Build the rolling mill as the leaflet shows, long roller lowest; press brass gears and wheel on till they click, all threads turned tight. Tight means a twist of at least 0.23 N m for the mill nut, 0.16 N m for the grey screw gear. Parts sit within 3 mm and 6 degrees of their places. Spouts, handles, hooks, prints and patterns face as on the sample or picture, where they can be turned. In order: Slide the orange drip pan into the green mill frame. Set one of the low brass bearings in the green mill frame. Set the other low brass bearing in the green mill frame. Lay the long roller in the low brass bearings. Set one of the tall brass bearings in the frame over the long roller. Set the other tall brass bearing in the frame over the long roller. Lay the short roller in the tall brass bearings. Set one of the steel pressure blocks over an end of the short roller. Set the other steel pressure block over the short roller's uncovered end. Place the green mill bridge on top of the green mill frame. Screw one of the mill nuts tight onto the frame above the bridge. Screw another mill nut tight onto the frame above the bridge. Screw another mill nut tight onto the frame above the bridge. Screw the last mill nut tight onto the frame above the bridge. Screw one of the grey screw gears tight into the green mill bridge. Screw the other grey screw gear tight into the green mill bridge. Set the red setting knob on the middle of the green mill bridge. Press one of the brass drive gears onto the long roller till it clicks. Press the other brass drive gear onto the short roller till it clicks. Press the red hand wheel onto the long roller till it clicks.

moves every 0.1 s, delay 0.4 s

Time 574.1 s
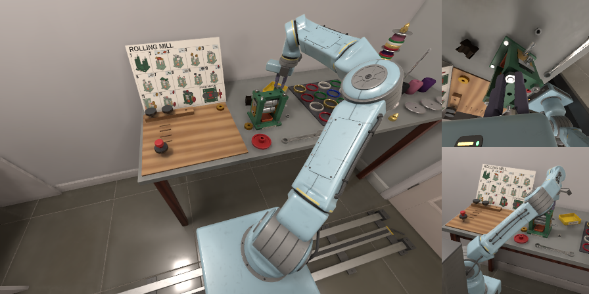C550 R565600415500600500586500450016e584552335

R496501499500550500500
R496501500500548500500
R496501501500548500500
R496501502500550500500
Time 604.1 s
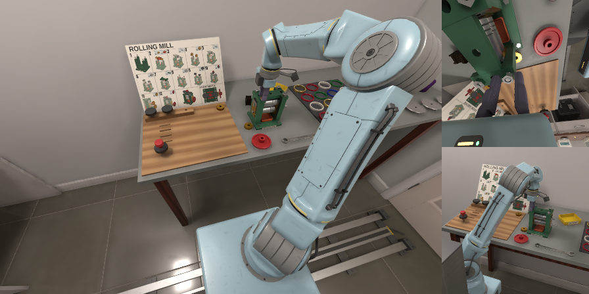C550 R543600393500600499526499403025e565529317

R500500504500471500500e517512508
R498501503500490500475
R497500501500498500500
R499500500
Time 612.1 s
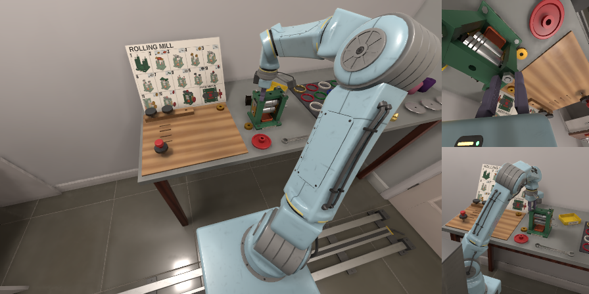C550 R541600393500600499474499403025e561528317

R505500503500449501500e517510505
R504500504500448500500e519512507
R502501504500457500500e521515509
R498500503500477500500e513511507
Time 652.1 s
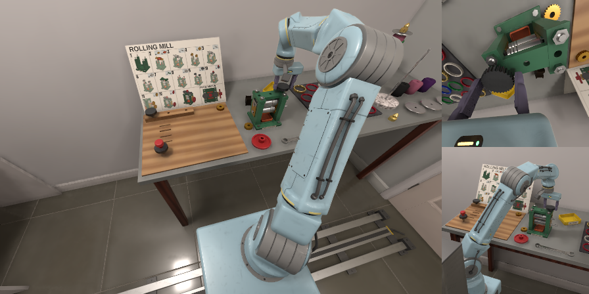C550 R558597407500600500402500480057e559533327

R511500495500451500500
R512500498500450500500
R512500500500451500500
R512500503500451500500
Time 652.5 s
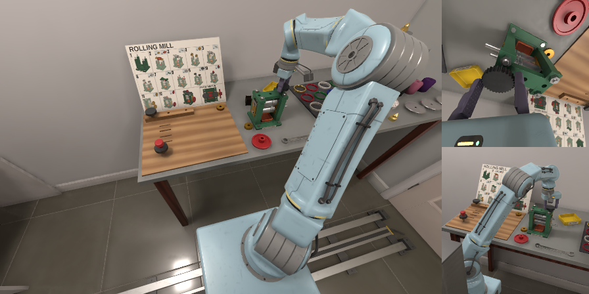C550 R561597403500600500444500417057e565532322

R512500505500451500500e518511504
R510501507499450500500e529520508
R509500508499450500500e536528511
R505500507500465501500e527524510
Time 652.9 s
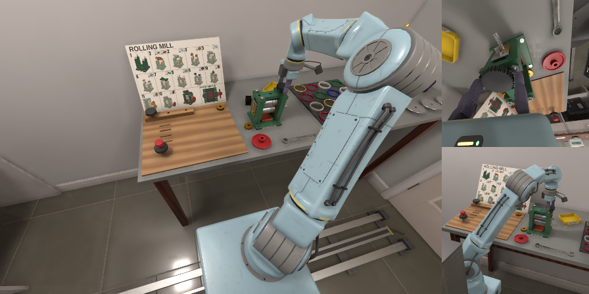C550 R566597402500600499515499401057e571534321

R499500505500486501460e512513506
R496500502500497500460e503505504
R498500501500500500460
R500500500500501500460
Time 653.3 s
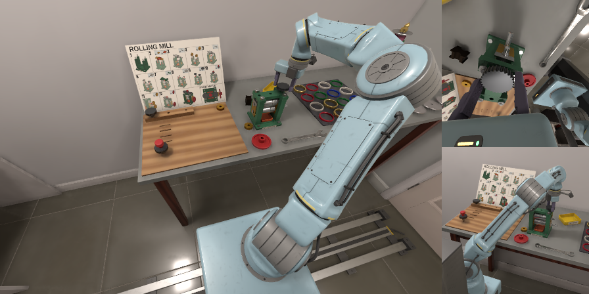C550 R570597404500600499580499440057e583542324

R500500500500501500490
R500500500500500500490
R500500500500501500490
R499501497500515500500e490490496
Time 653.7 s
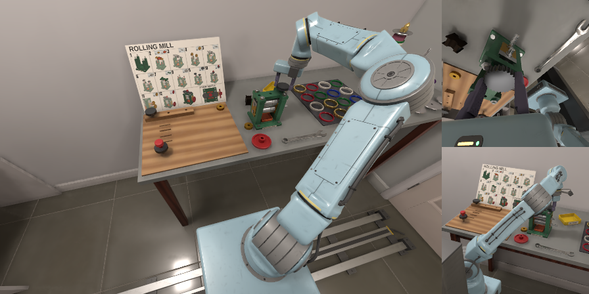C550 R570597406500600499587500450049e586545326

R495501494500536500500e473476491
R493501493500548499500e464472491
R492501494500550499500e471480493
R491501496500550500500
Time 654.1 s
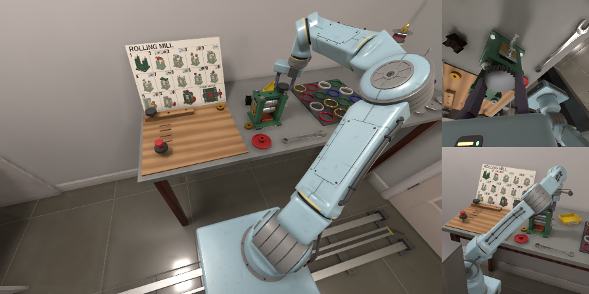C550 R570597406500600499586500449048e586545326

R490501498500549500500
R490500500500549500500
R490500502500549500500
R491501504500549500500
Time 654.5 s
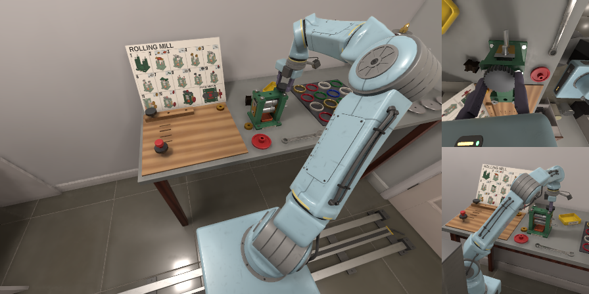C550 R567597403500600499539500408048e574536323

R492500506500550500500
R493500507500551500500e489501508
R494500509500551500500e491503509
R496500510500552500500
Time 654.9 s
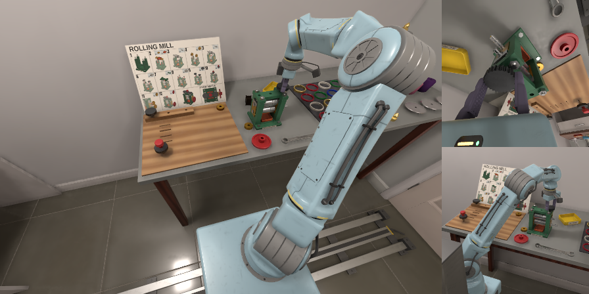C550 R563597403500600500466499406048e567533322

R498500510500551500500
R500500511500551500500
R502500511500553500500
R504500511500554500500
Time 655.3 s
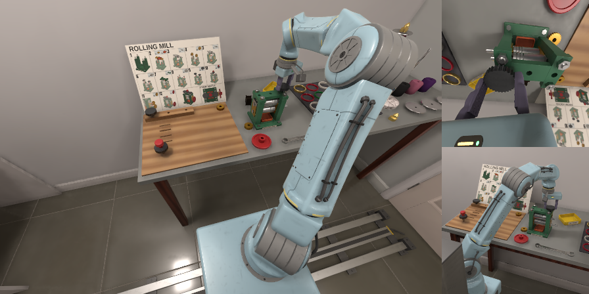C550 R559597406500600500410500456048e562533325

R507500510500555500500
R509500508500556500500e496505509
R510500506500556500500e498505507
R511500504500555500500e496503506
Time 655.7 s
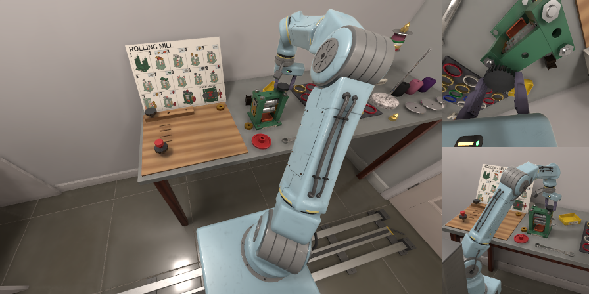C550 R559597411500600500405500533048e557534330

R512500502500556500500
R512500499500556500500
R511500497500554500500
R510500495500554500500
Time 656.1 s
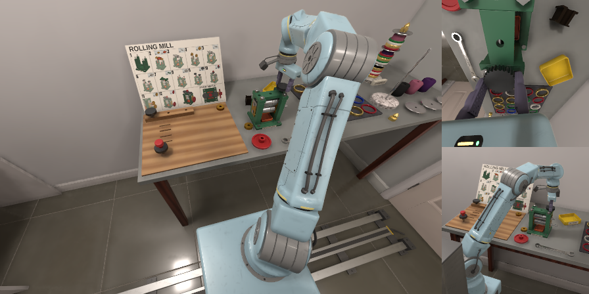C550 R562597414500600500462501593048e554537333

R509500493500553500500
R507500491500553500500
R505500490500554500500e493495494
R503500489500554500500e492494493
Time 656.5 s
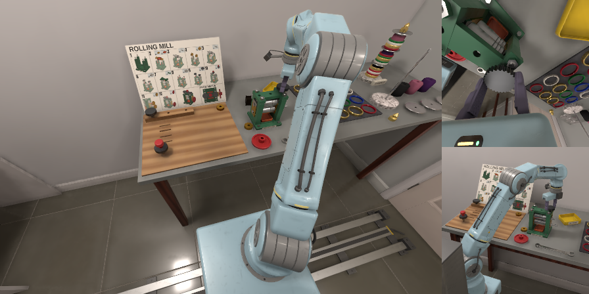C550 R567597414500600499545501589048e551537335

R501500490500548500500e490494494
R500500492500540500500e491495495
R499500494500529500500
R499500496500520500500
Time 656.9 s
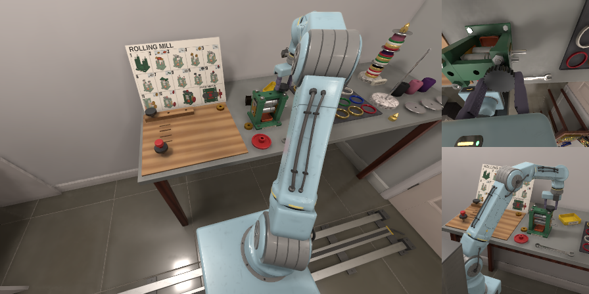C550 R570597410500600500596500529048e548535333

R499500498500512500500
R499500499500507500500
R500500500500500500500
hold
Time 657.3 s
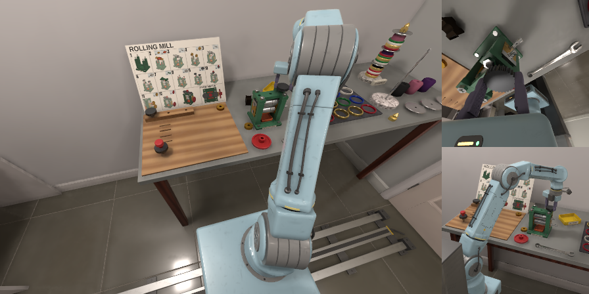C550 R570597407500600500595500469048e544533331

hold
hold
hold
R500500500500499500510
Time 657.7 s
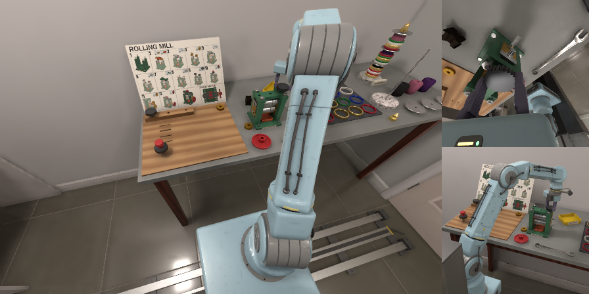C550 R570597406500600500591500459048e543532330

R500500500500499500508
hold
hold
hold
R500498500
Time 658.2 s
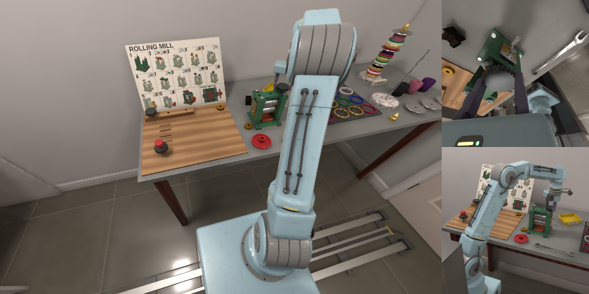C550 R570597406500600500592500460056e543532330

R501496500
R500490499
R497484499500500500505
R486483499500496500500
R472487499500490500500
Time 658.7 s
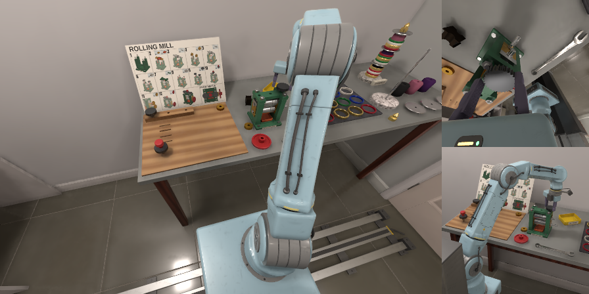C550 R570597406500600500592500460056e543532330

R461492497500480500500
R456495497500469500500
R454498497500460500500
R453500497500454500500
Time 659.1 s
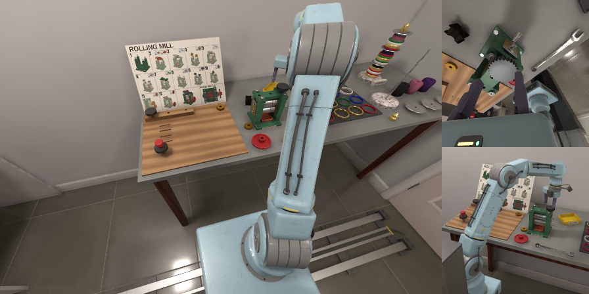C550 R568591406500600500593500463061e542531329

R452500497500451500500
R452502497499452500500
R453503497500452500500e494500499
R453504497500452500500e495501501
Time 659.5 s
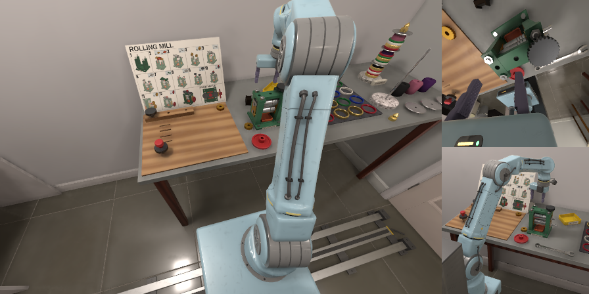C550 R549588405500600500600500505061e537528325

R454504497500451500500
R453506497500451500500
R454506497500453500500
R453507497499452500500
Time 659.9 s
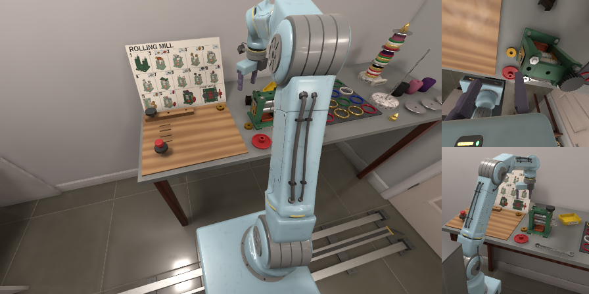C550 R528589404500600500570500572061e533527323

R453508498499451500500
R454509498500452500500
R453509497500452500500
R454509497500452500500e489512514
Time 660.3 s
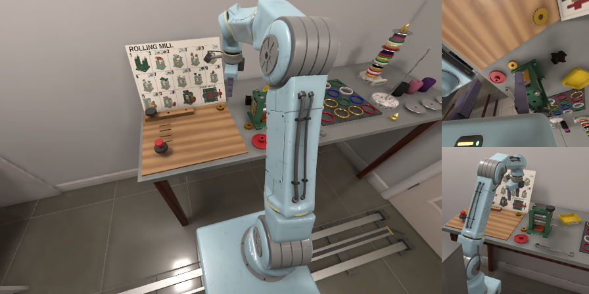C550 R507591403500600500503500600061e529529325

R453510497500451500500
R455511497500452500500
R453512496500451500500
R455512497500452501500
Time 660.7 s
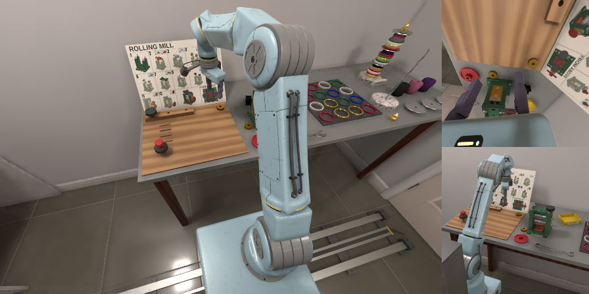C550 R487595402501600499435501576061e523533330

R456512498500452501500
R455513497500452500500
R454514497500451500500
R455515497500452500500
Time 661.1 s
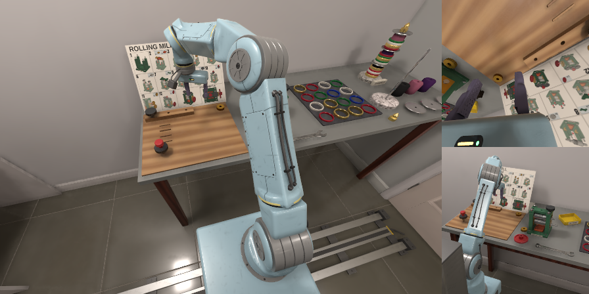C550 R466600401501600500400501510061e516540337

R456516497500454500500
R456516497500456500500
R458516497500464501500
R462517497500476501500
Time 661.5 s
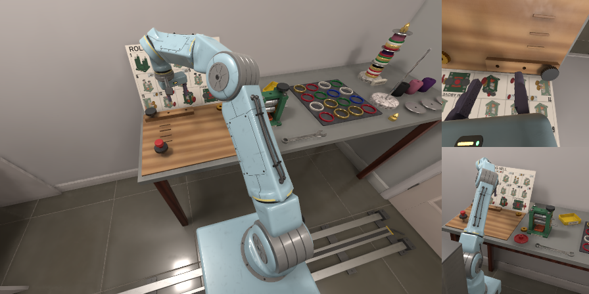C550 R446606400501600499420500440061e504550343

R471515498500486500500
R481512499
R491507500501499500500
hold
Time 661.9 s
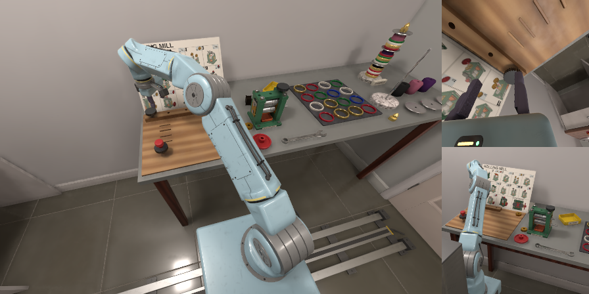C550 R427613398501600499472500404061e489564345

hold
hold
R500498501
R500497503499500501500
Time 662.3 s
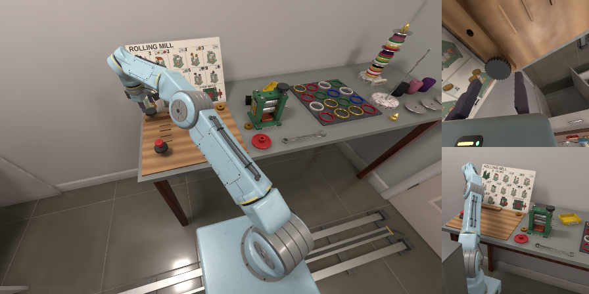C550 R418618398501600500485500401061e479573345

R500499503
R500502503500501500500
R500502502
hold
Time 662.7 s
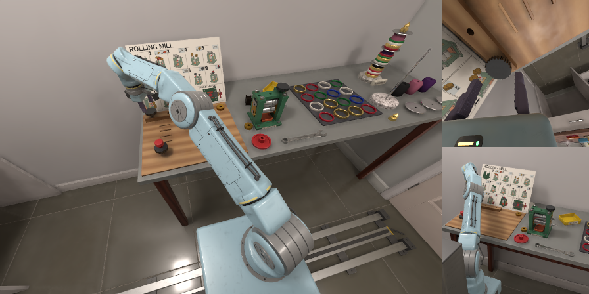C550 R417618398501600500485500401061e479573345

hold
hold
R500504500
R500508501
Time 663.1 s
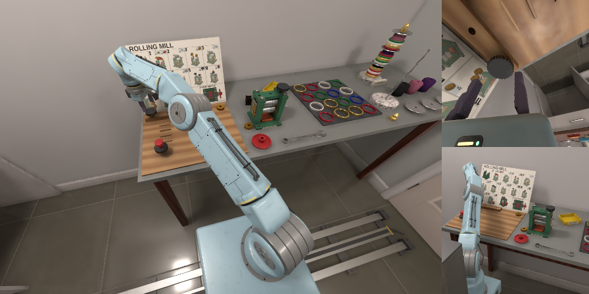C550 R418618399500600499484500401061e478575345

R500512501
R501514500
R501512501
R500509502
R500508501
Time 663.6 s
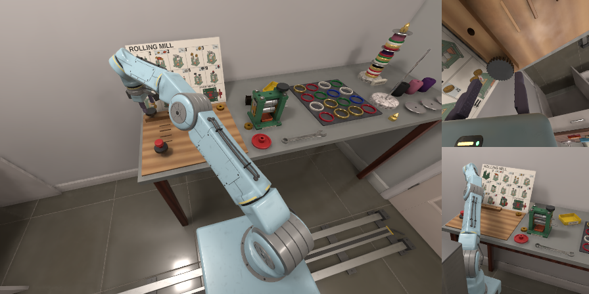C550 R418620399500600500484500401061e478575345

R500507501500499500460
R500503501500499500460
R499501500500500500460
R500499500500500500460
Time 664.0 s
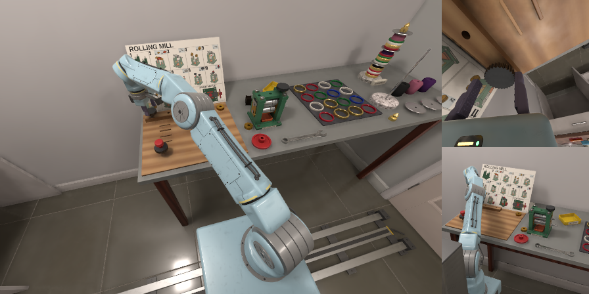C550 R418625400500600500484500401061e479576347

R500499500500500500490
R500499500500500500490e502502502
R500499500500500500490
R501495500
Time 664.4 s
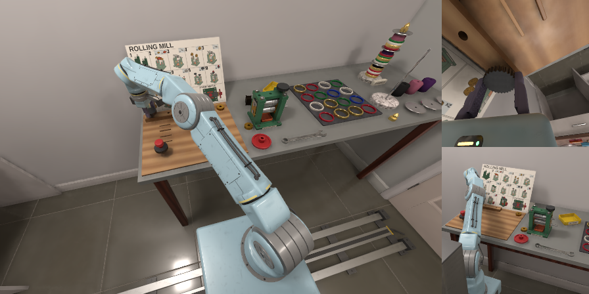C550 R418627400501600499484499401049e479576347

R500489500
R500484500
R501482499
R507479498
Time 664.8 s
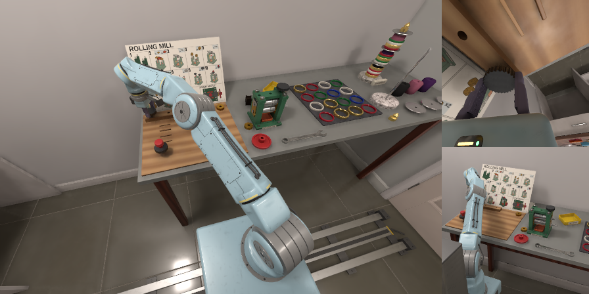C550 R418627400501600499485499401048e480577348

R515478498500498500500
R528478497500495500500
R537479496500492500500
R547479495500489500500
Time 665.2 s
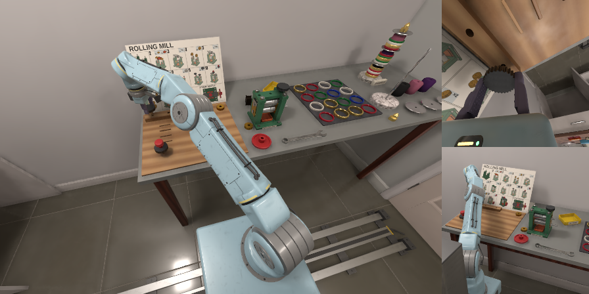C550 R418621400501600499484499401048e479576346

R552480496500486500500e554461498
R556481497500484500500
R557483498500484500500
R556484498500484500500
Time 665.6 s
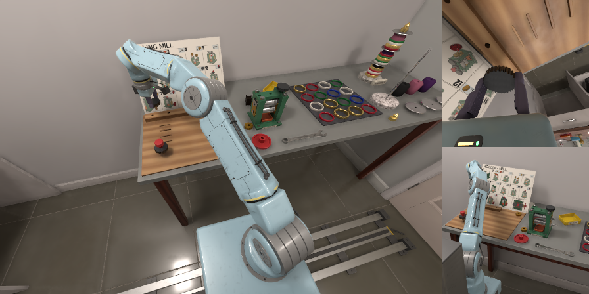C550 R429612399501600499491499400048e491562346

R557485499500484500500
R557486500500484500500
R557487501500484500500
R557488501500484500500e539486486
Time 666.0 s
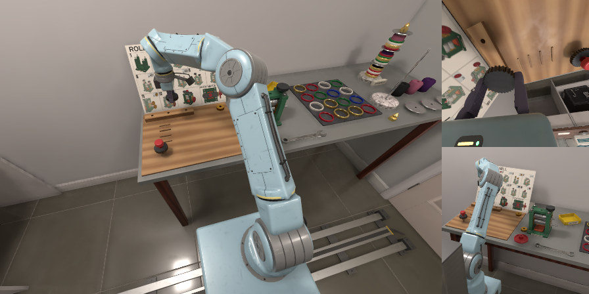C550 R453604397501600499514499401048e514547344

R558488502500484500500
R557489503500484500500
R557489502500484500500
R558490503500484500500
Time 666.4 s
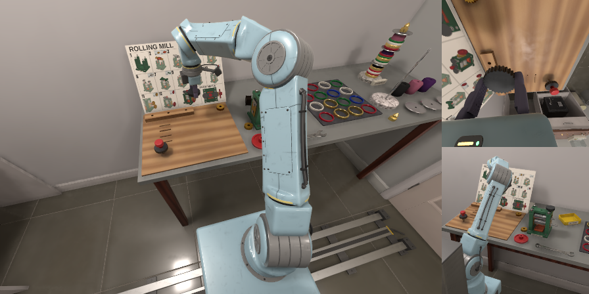C550 R478598397500600499538499408048e532537337

R558490504500484500500
R557492504500484500500
R558492504500484500500e528500490
R552493504500488500500
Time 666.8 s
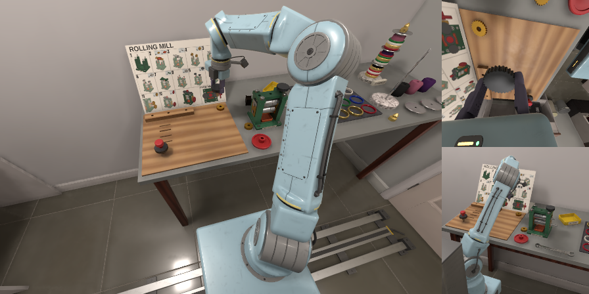C550 R503594397500600499560499420048e547532329

R546496505500492500500
R533498503500495500500
R521501502
R511501501
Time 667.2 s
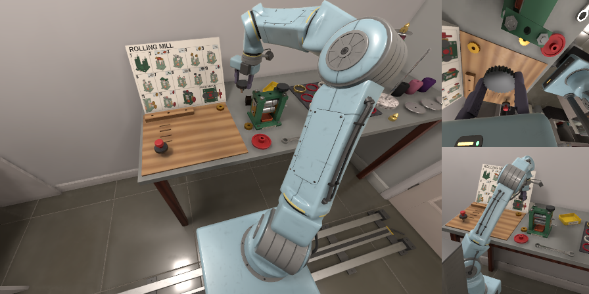C550 R529590398500600499577500437048e559531323

hold
R500500500
hold
hold
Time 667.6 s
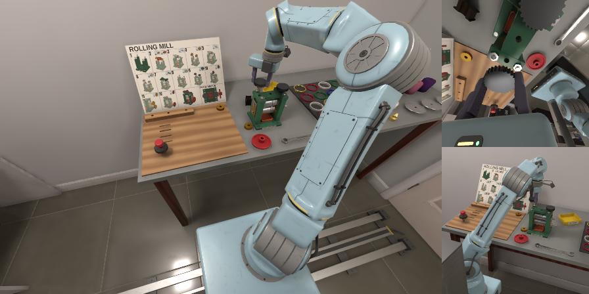C550 R545589400500600499582500443048e565532321

R500500501500498500500
R500500501500495500500
R500502501500491500500
R501504502500487500500
R501506502500487500500
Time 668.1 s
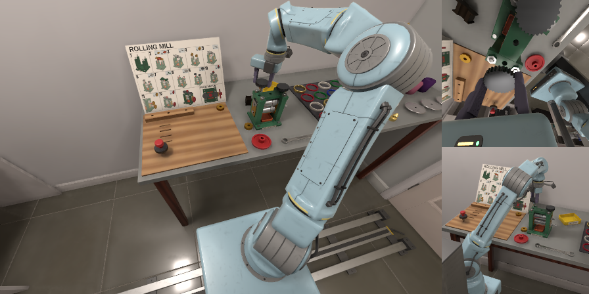C550 R546589400500600499582500443048e566532321

R500507501500491500500
R500507500500495500500
R500507500
R500506500
